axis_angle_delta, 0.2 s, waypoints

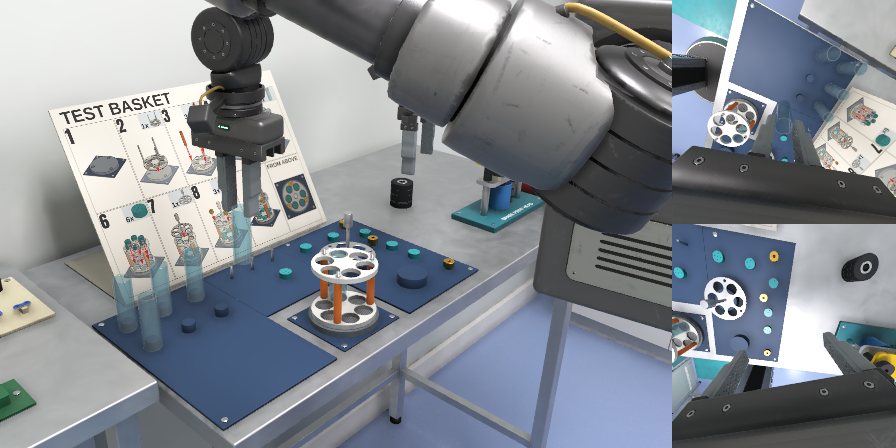R 450 -209 144, 0 0 -100, 21 -98 0, 104. L 520 150 165, 1 1 -100, 100 3 1, 25. Base. Camera -13 726 492, 51 -76 -42, -83 -56 1

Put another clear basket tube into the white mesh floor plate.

right position: 0.0 0.0 0.0; rotation: 0.72 -0.69 -0.03 0.1
left position: -3.6 -3.8 0.3; rotation: -0.12 0.99 -0.08 0.3; gripper: 2.1
base: 0.0 0.0 0.0
